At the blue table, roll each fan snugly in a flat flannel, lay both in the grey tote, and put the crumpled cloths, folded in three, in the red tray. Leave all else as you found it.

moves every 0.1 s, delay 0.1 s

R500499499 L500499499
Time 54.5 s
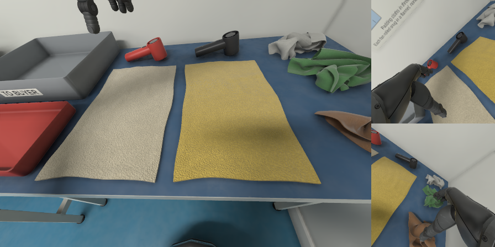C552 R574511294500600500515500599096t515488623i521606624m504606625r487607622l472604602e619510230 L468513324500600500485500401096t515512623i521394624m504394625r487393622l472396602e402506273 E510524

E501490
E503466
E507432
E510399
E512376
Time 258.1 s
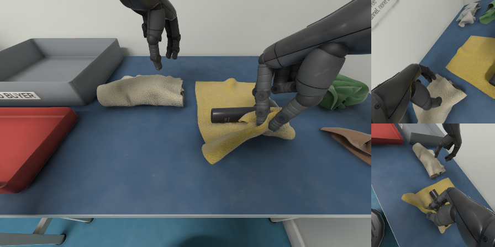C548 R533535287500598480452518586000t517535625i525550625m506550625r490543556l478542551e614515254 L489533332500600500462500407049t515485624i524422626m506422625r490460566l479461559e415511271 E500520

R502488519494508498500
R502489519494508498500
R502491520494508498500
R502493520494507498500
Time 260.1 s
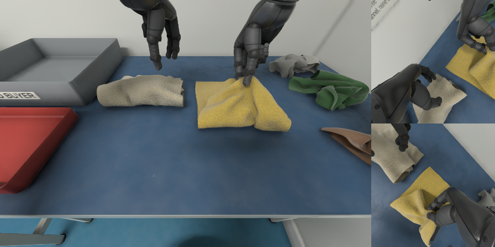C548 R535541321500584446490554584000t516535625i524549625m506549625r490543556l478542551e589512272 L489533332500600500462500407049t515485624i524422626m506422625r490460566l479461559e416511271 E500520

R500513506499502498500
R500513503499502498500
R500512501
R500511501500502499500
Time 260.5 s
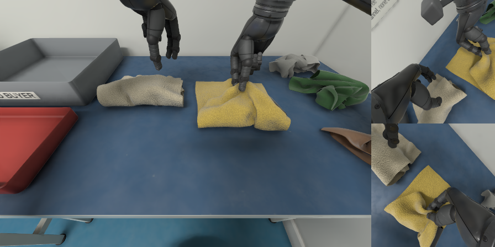C548 R535547324501583444493556583000t516535625i524549625m506549625r490543556l478542551e587515274 L489533332500600500462500407049t515485624i524422626m506422625r490460566l479461559e416511271 E500520

R499510501
R499509500500502499500
R500507499
R500505499
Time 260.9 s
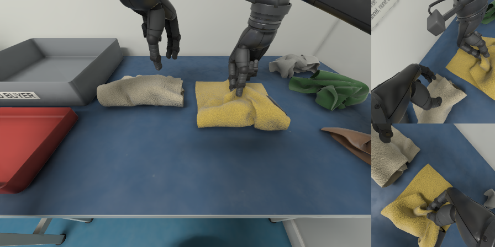C548 R535551324500583444496556583000t516535625i524549625m506549625r490543556l478542551e588517274 L489533332500600500462500407049t515485624i524422626m506422625r490460566l479461559e416511271 E500520

R500502499
hold
hold
R500494499502500500500
R500488498503500500500
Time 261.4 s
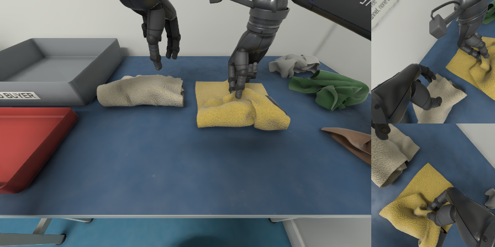C548 R535552324500583444496556583000t516535625i524549625m506549625r490543556l478542551e588517274 L489533332500600500462500407049t515485624i524422626m506422625r490460566l479461559e416511271 E500520

R500480496505499501500
R500475494507498501500
R500474493508498501500
R500476491508497501500
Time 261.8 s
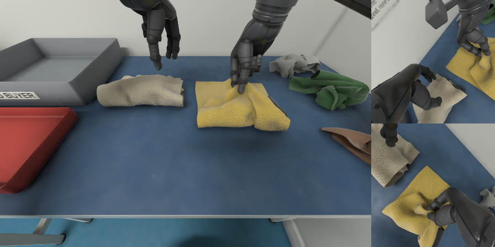C548 R535546324500586449495551586000t516535625i524549625m506549625r490543556l478542551e589515272 L489533332500600500462500407049t515485624i524422626m506422625r490460566l479461559e416511271 E500520

R500478487508496502500e511490489
R500478483509496502500
R500479479509495502500
R499481476509495502500
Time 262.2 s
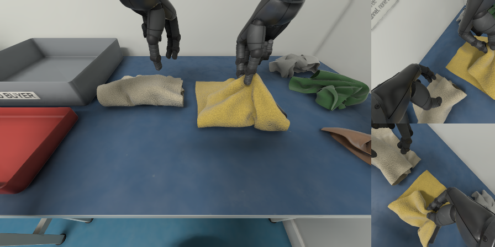C548 R535538320501591459490541591000t516535625i524549625m506550625r490543556l478542551e594510268 L489533332500600500462500407049t515485624i524422626m506422625r490460566l479461559e416511271 E500520

R500486475508494502500
R499489475508494502500
R499493474507494503500
R499494473507493502500
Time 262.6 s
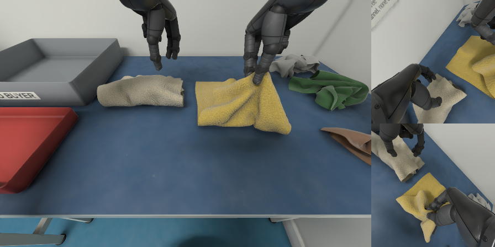C548 R535533311501595470482530594000t516535625i524549625m506550625r490543556l478542551e601509263 L489533332500600500462500407049t515485624i524422626m506422625r490460566l479461559e416511271 E500520

R500495473506492502500
R499495473506492502500
R499496473505492502500e514502488
R498498473505492502500
